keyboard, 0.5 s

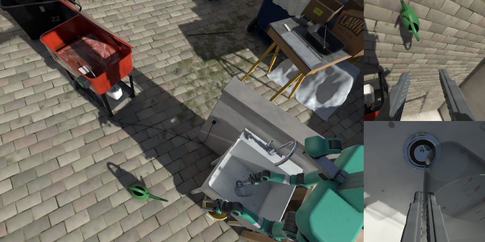R 738 1596 228, -30 95 -9, 7 -7 -100, 5. L 335 1394 50, -66 74 12, -44 -26 -86, 44. Base. Camera 1730, 12 90 43, 99 -13 0

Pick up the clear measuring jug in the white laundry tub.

R> a32 f1 w42 e26 x5
